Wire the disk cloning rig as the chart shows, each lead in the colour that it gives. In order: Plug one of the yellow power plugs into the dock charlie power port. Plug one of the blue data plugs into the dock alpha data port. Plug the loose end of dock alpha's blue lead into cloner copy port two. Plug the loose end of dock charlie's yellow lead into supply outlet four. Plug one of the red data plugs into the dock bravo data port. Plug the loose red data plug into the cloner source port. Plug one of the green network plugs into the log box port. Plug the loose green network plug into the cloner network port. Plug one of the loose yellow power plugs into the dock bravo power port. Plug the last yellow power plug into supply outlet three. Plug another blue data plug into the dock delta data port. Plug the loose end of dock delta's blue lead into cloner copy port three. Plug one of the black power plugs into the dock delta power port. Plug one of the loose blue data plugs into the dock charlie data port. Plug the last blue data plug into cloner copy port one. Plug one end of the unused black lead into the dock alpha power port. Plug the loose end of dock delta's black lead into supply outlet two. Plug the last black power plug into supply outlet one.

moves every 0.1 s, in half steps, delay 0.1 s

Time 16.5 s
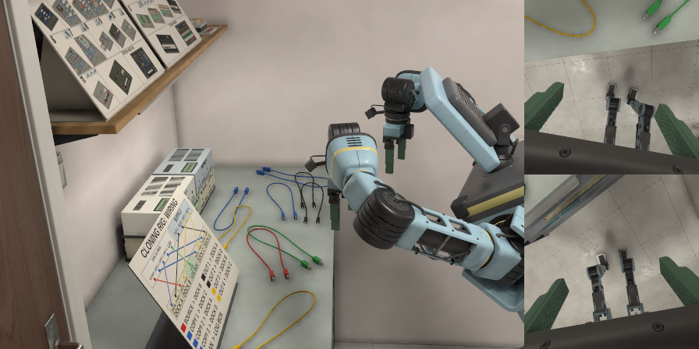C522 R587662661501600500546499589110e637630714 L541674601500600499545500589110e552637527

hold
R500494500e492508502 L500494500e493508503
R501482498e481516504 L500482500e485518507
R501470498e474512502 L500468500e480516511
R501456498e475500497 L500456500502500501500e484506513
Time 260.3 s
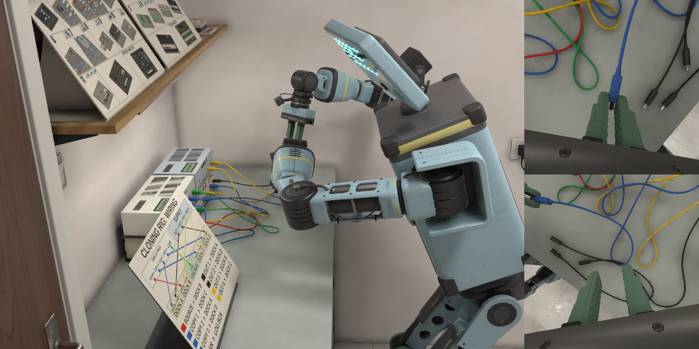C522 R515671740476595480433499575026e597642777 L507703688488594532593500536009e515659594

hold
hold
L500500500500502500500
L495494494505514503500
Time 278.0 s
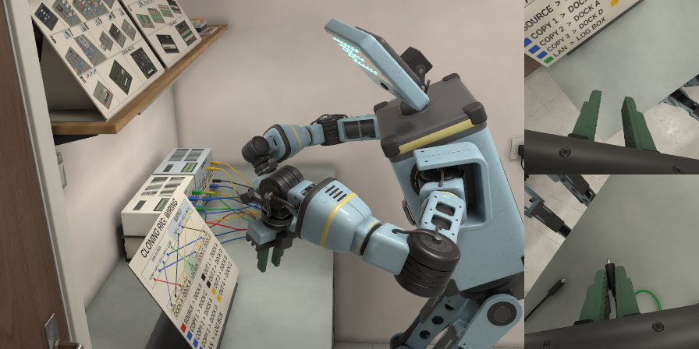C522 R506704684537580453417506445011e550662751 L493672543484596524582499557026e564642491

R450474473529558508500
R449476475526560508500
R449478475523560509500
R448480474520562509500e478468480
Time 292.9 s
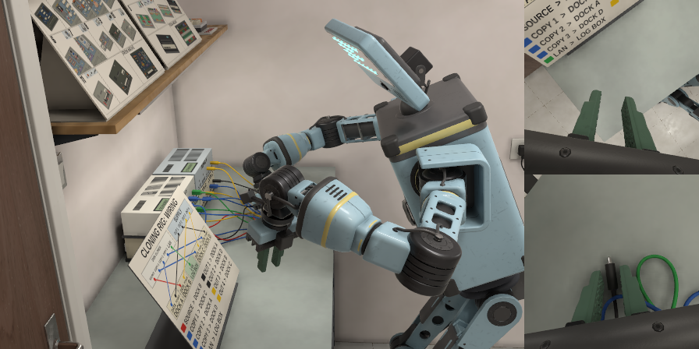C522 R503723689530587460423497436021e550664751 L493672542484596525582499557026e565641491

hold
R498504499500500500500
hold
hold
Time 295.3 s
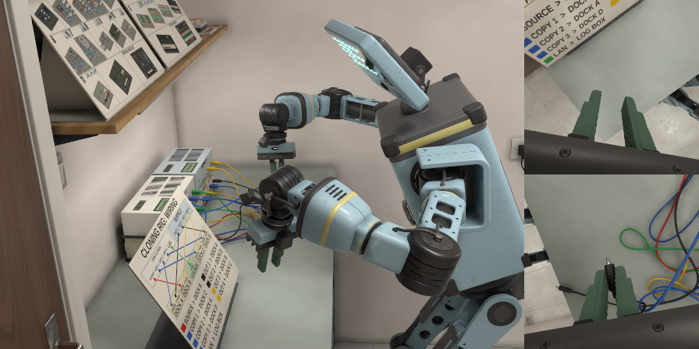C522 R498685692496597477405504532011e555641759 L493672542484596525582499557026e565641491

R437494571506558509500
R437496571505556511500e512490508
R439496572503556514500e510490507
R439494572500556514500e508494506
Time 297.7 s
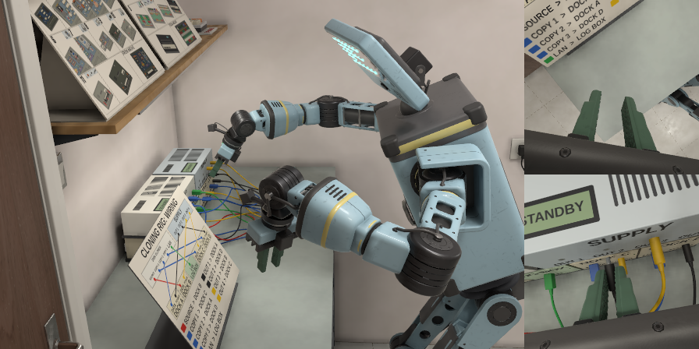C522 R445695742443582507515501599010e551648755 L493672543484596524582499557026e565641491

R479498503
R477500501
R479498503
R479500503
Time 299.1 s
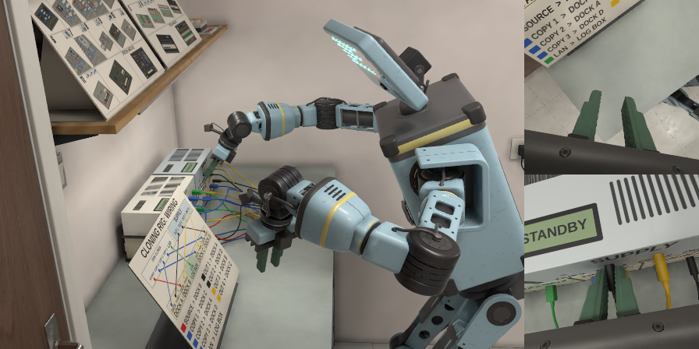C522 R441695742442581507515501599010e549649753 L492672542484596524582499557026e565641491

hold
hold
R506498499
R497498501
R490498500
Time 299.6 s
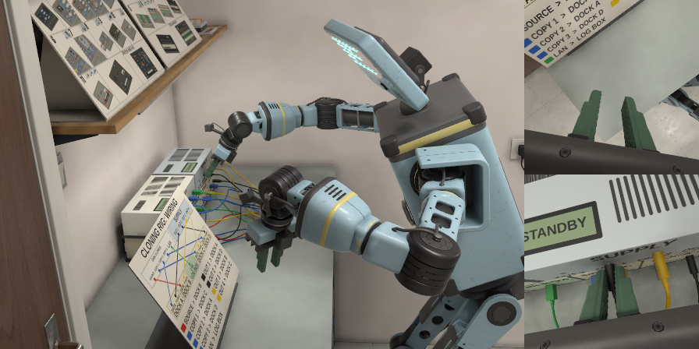C522 R442695742442581507515502599010e549649753 L493672542484596524582499557026e565641491

R487498501
hold
R497498501
R503498499501500503518
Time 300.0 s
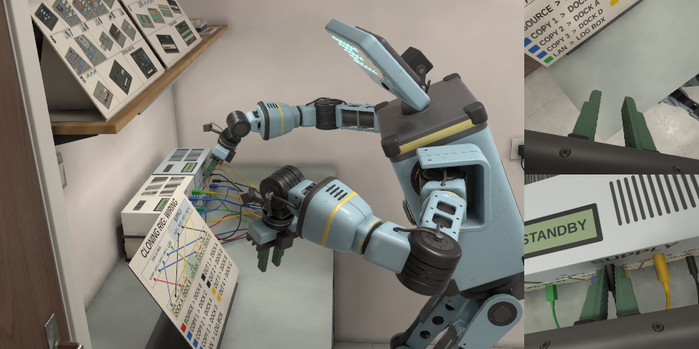C522 R441695743443582507515501599010e548649752 L493672543484596524582499557026e565641491

hold
hold
hold
hold
hold
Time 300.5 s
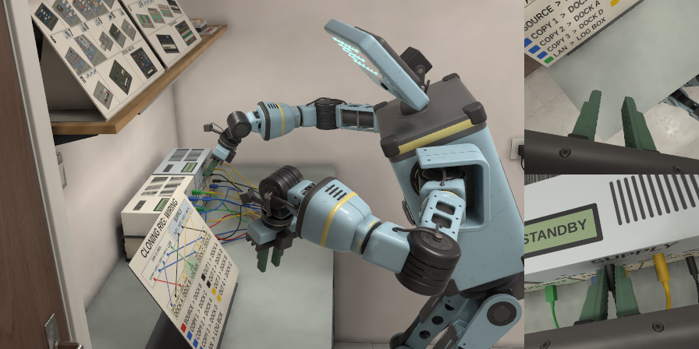C522 R441695743442581508515501599011e548649752 L493672543484596524582499557026e565641491

hold
R502502501
R502500501
R513484499e509484511
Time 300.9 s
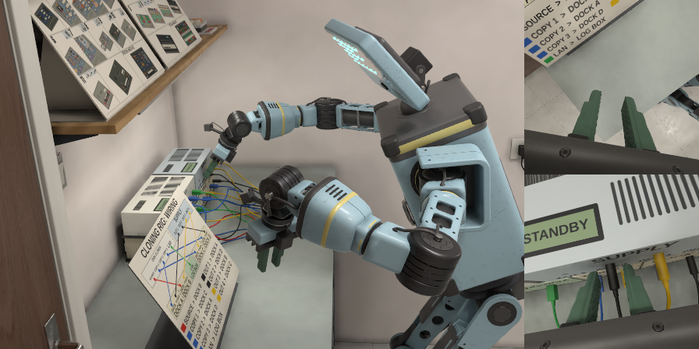C522 R441695742442581507515501599028e549649753 L493672542484596524582499557026e565641491

R528466495501496498500
R548460487506484492500
R564468478513470485500
R569480474516458480500
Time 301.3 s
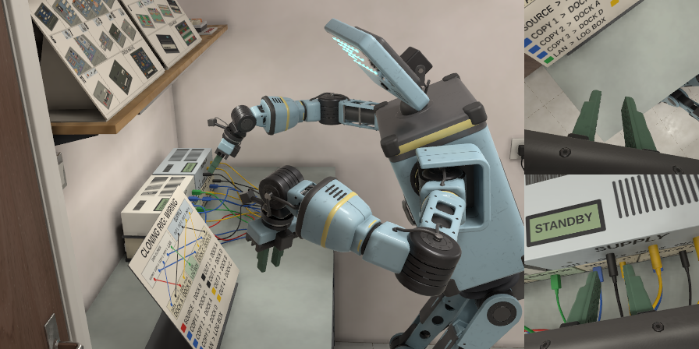C522 R449688740445583506507498600028e554644758 L493672542484596525582499557026e565641491

R568496471519452476500
R568504469517448475500
R566510468514444476500
R565512469513444477500e517490511
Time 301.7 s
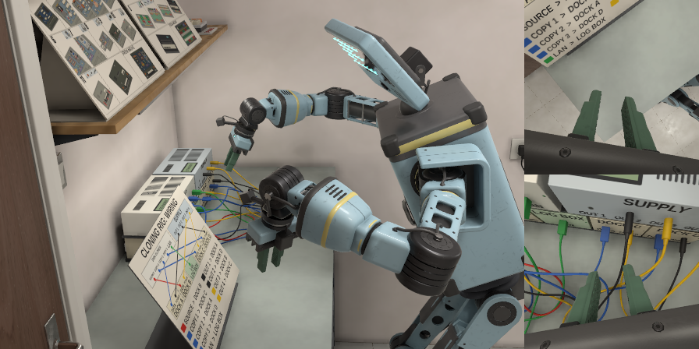C522 R461687735456590501476487596028e557643761 L493672542484596525582499557026e565641491

R563514468512444479500
R562512470509442480500
R562516470506442477500
R562514470504442481500
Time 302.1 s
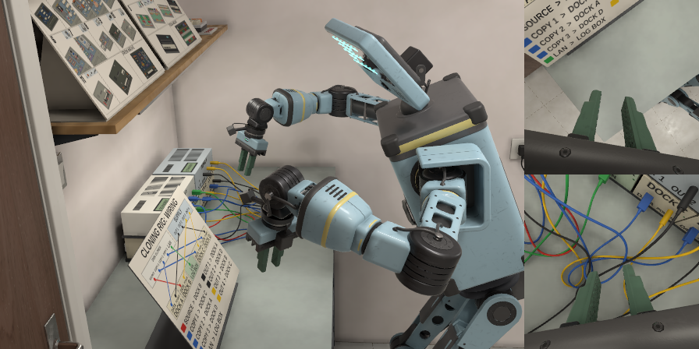C522 R477690727473596493432486572028e561642763 L493672542484596525582499557026e565641491

R562516470502440482500
R562516470500440483500
R560514469497440483500e507500505
R560514469494440484500e507500505
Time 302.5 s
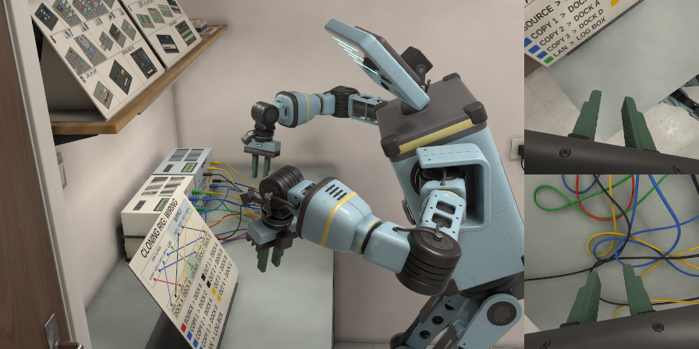C522 R490694720490599487407495536028e563643765 L493672542484596525582499557026e565641491

R562514470493440485500e507504505
R562514470490442486500
R562514470486442488500
R562514470483442489500
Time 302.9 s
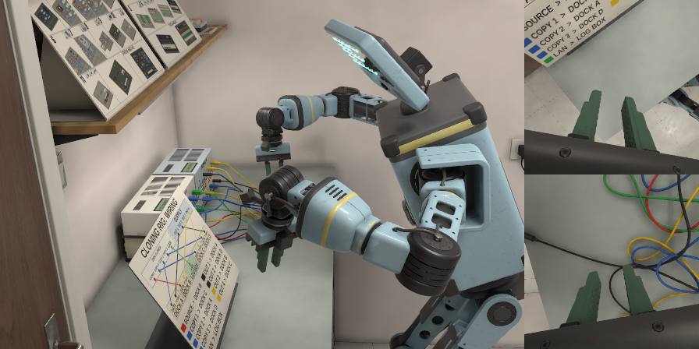C522 R503697714507598481400506492028e565644766 L493672542484596525582499557026e565641491

R562516470483442489500
R563516468481442489500
R563516468480444491500
R562518470477446491500e505510503
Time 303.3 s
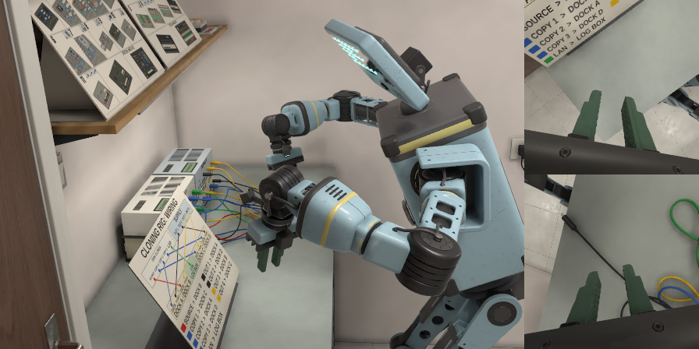C522 R517700707523594475414508450028e566648766 L493672542484596525582499557026e565641491

R563522468476448493500
R560528469476454493500
R555532472479462495500
R541536479488478497500
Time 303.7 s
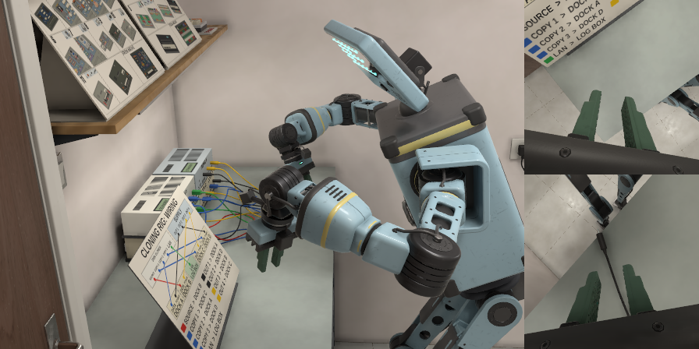C522 R530705700537588471438501422028e567652767 L493672542484596525582499557026e565642491

R525534485
R511522491
hold
hold
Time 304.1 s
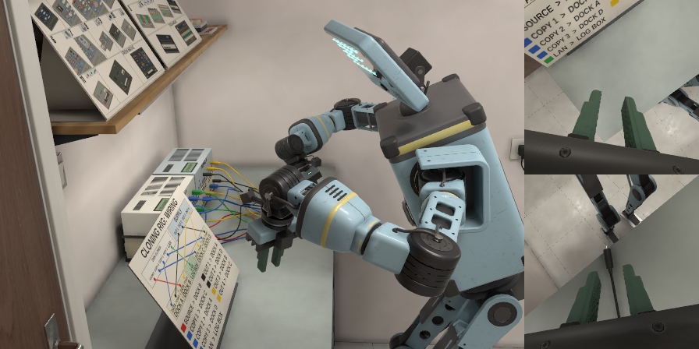C522 R535711697540587470443498418028e567654767 L493672542484596525582499557026e565642491

hold
R509520497499502502497
R521538495497504501495
R526548491498506499500
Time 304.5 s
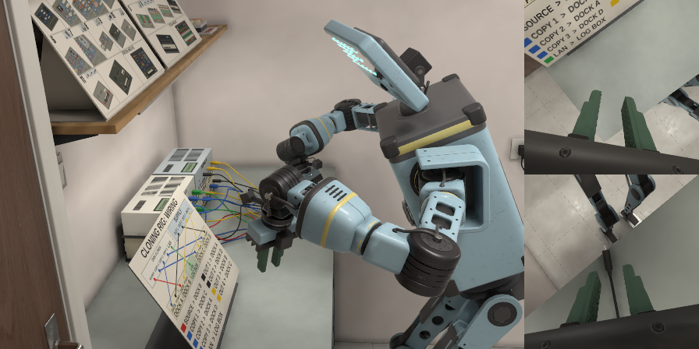C522 R537715697539587469442498419028e569656767 L493672542484596525582499557026e565642491

R524546490
R517538490
R510524492e499504497
R505512496
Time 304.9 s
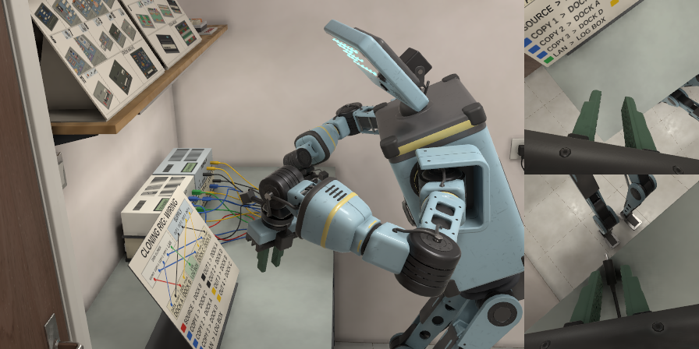C522 R541723695539586468440498420023e570659767 L493672542484596525582499557026e565642491

hold
hold
R501504498500500500477
hold
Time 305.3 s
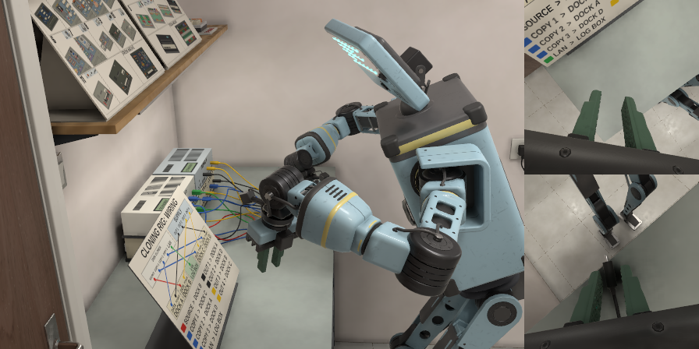C522 R541723695539586468440498420018e570659767 L493672542484596524582499557026e565641491

hold
hold
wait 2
R495484497500500500506
R486464495
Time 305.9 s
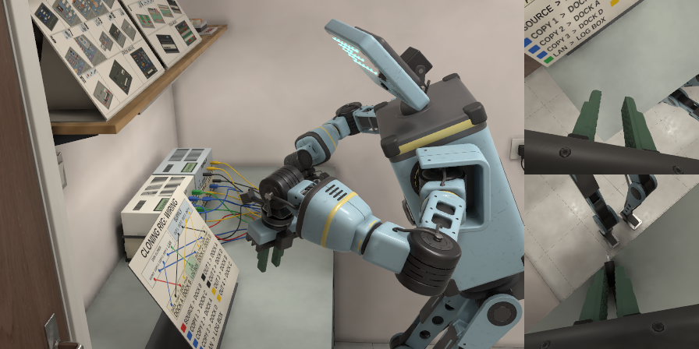C522 R541723695539586468440498420011e570658767 L493672542484596524582499557026e565642491

R474442492502504501500
R465432495504510501500
R452432503512522501500
R440442513519536504500e480464494
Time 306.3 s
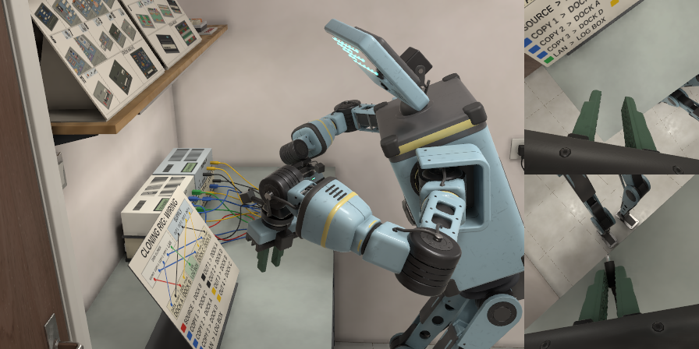C522 R536712693537587468437499422011e567655766 L493672542484596524582499557026e565641491

R432452519524546504500
R432462521525552505500
R431470523524556507500
R431474526522558507500
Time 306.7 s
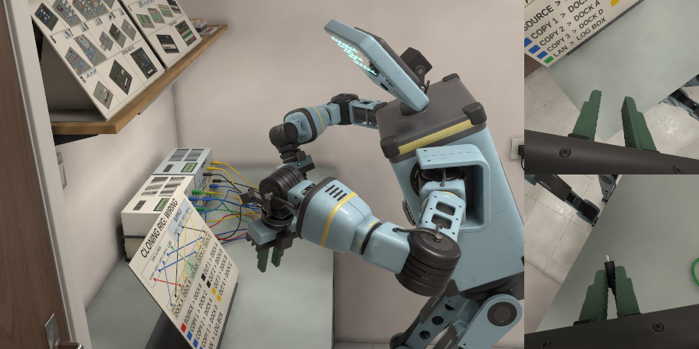C522 R520700698524593473413508451011e563647765 L493672542484596524582499557026e565642491

R432476529519558508500
R433478527519558508500e488476492
R433482527518560510500
R435484528514562512500
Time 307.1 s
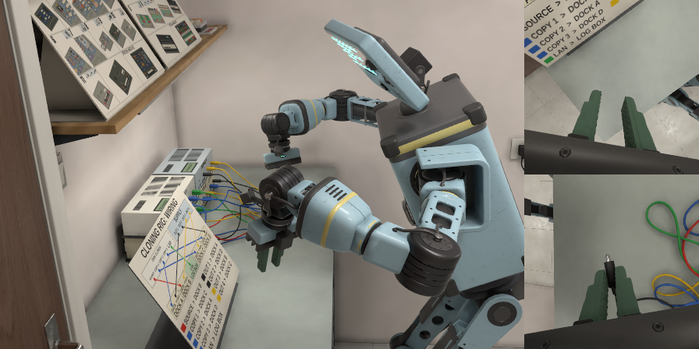C522 R506695703509597479400508493011e560643763 L493671543484596524582499557026e565641491

R436486529511562512500
R435482528508562513500
R435482528505562513500
R435482528504562515500e490486493
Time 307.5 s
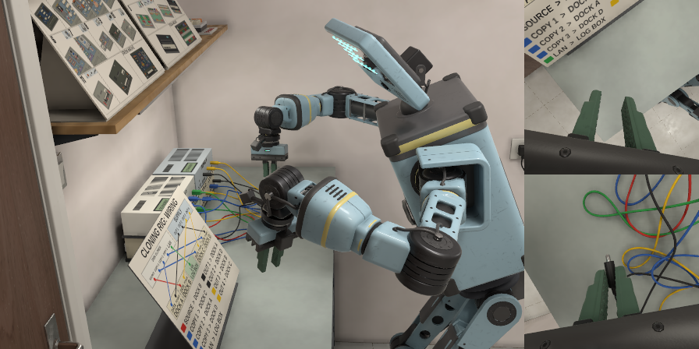C522 R492692710492599485408499539011e558642762 L493672542484596524582499557026e565641491

R436482526503562517500e488484492
R438484528500562517500
R436484529498560518500
R435484528495560518500
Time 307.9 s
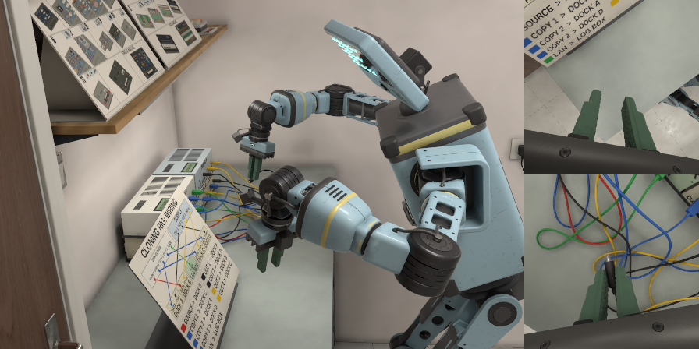C522 R478688716476597493436490576011e556639760 L493672542484596525582499557026e565642491

R436488526491560520500
R439490526490558522500
R439494526488558521500e488500489
R439500526487556523500
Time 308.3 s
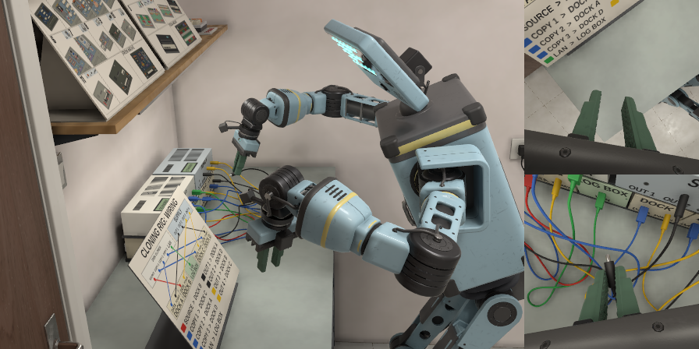C522 R466686721463593499470489595011e554640758 L493672542484596524582499557026e565642491

R445520523485550521500
R453540516488542518500
R456542511491528513500
R458536508495514507500
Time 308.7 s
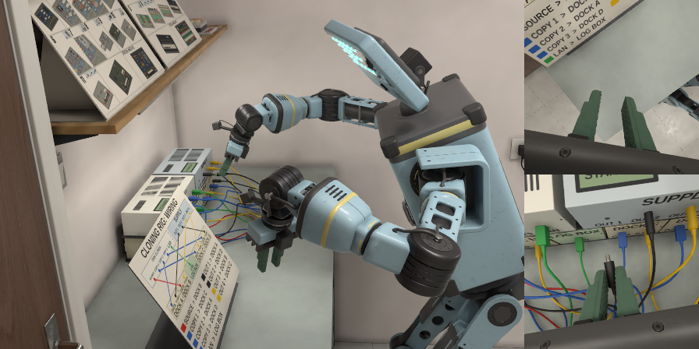C522 R453691726450587506511499599011e549644754 L493672543484596524582499557026e565642491

R465522505498506503500
R473510504
R486502503
hold
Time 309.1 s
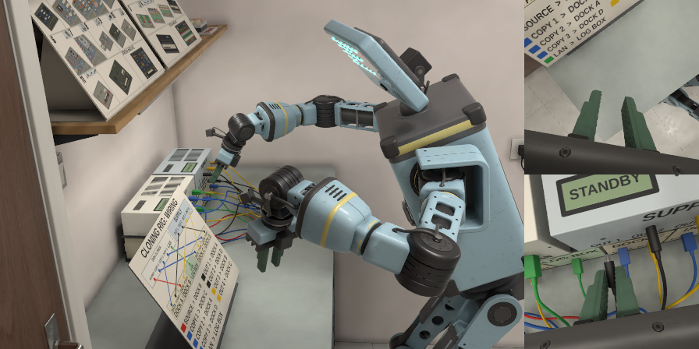C522 R446695727449586507515501599011e546646750 L493672542484596524582499557026e565642491

hold
R490500500500498500490
R482500502499498502500
R479500503
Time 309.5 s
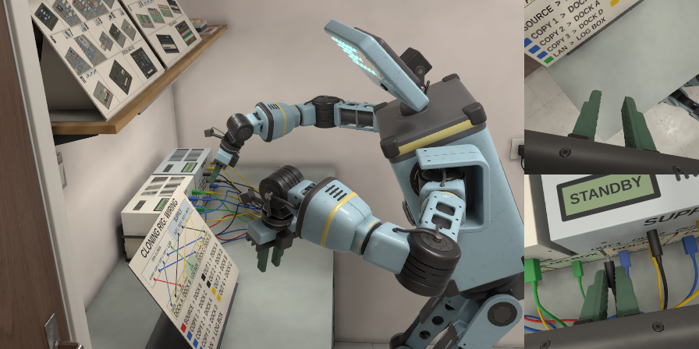C522 R444695727448585506514501599011e545647749 L493672543484596524582499557026e565642491

R479498503
R479498503
R479500503
R476500503
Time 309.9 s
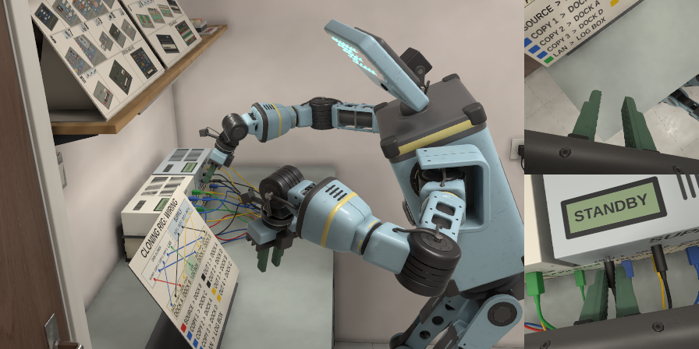C522 R441695728449586506514502599011e542647746 L493672542484596525582499557026e565642491

R473500504e491494484
hold
hold
hold
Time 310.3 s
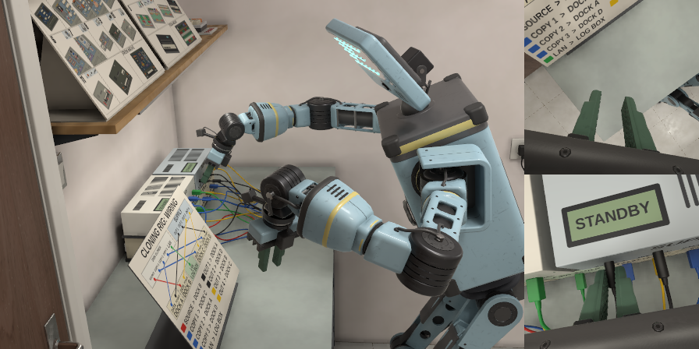C522 R440695728450586506514502599011e541646744 L493671542484596525582499557026e565642491

R483500503501498506500
R492500502
R500500500
R504500498
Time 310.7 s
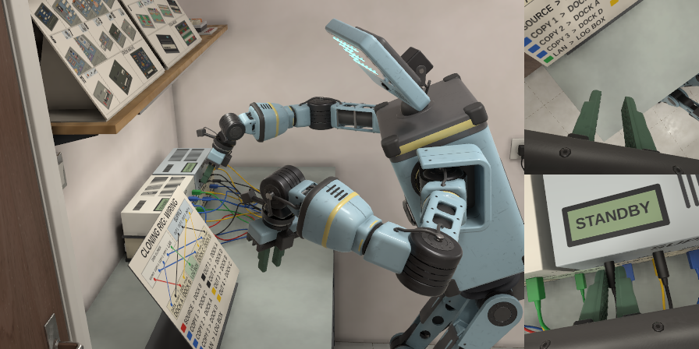C522 R440695728449586506514501599011e542646746 L493672542484596525582499557026e565642491

R506500499501500503500
hold
hold
R496500499
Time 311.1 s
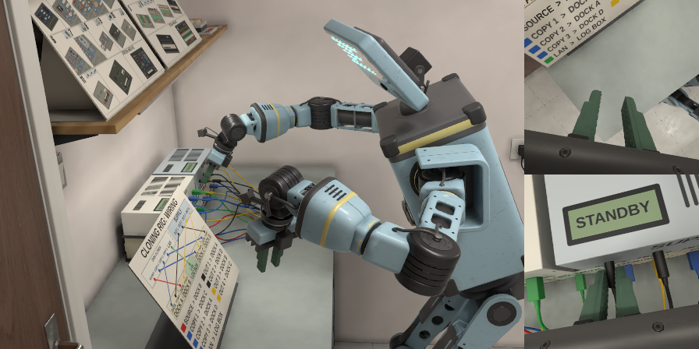C522 R440695728447585506514501599011e543646746 L493672542484596524582499557026e565642491

R487500501
R487500501
hold
R493500500
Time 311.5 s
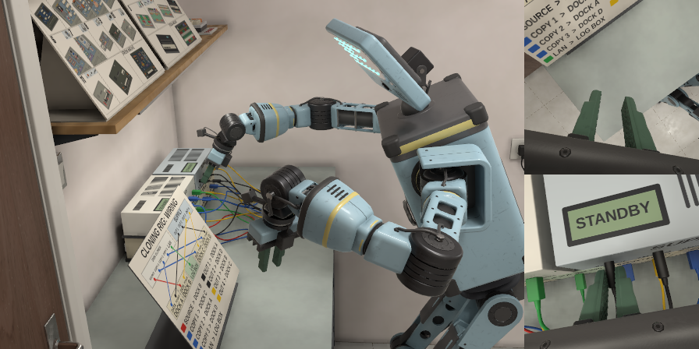C522 R440695728449586506514501599011e542646745 L493672542484596525582499557026e565642491

R497500501501500503518
R497500501
hold
hold
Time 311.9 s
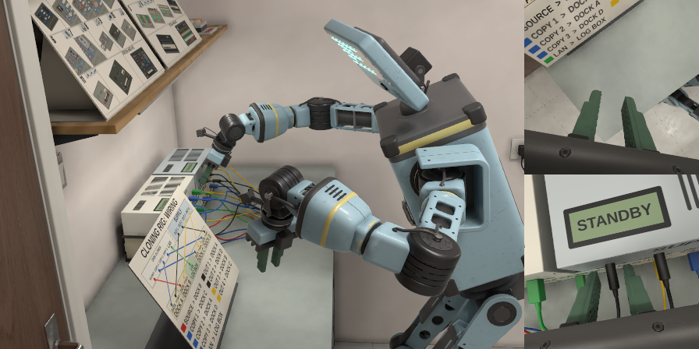C522 R439695728448585506514501599029e542646745 L493672542484596524582499557026e565642491

R504496501
R513482499
R526462498500498500500
R550450501501492496500
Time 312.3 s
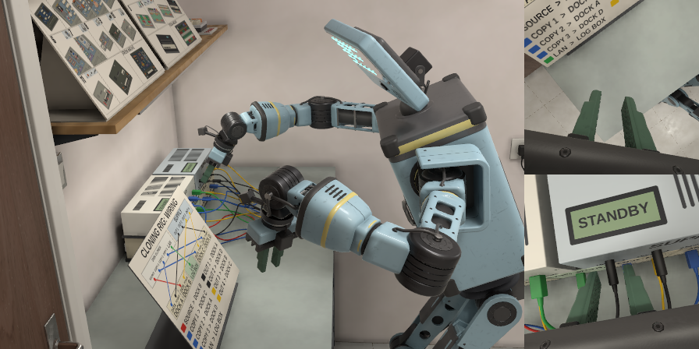C522 R442691728448585506513501599029e544645748 L493672542484596525582499557026e565642491

R573450504503484492500e550472551
R590456511504476491500e560472558
R599466515505468486500
R607476517506464485500
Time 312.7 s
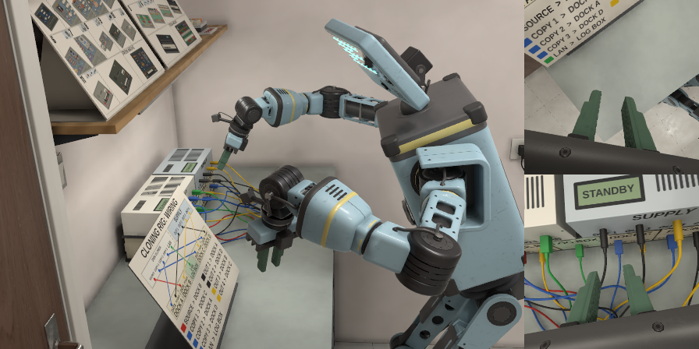C522 R460681730452588501497498600029e556640760 L493672542484596525582499557026e565641491

R608476519505462486500
R612478521503460485500
R615480520502458487500
R616482521502456487500e583494538
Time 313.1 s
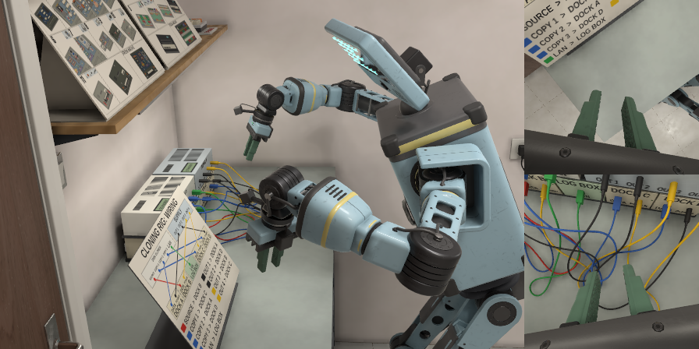C522 R483676734461592492469495595029e573639770 L493672542484596525582499557026e565641491

R616482521502456487500e587492533
R610482520499458487500
R601482518497462491500
R584488516497468493500
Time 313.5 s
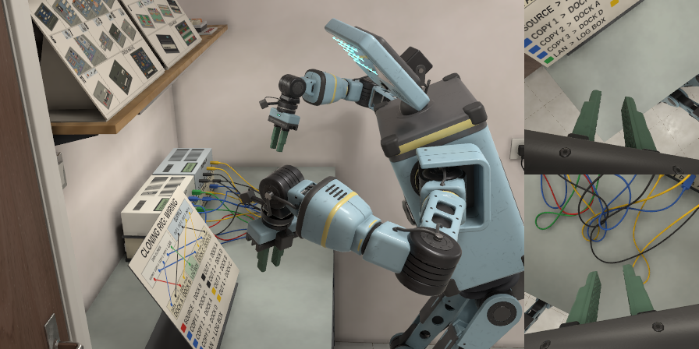C522 R506672738472594483442497581029e591638776 L493672542484596525582499557026e565641491

R563490511499476494500
R535494505499486494500
hold
hold
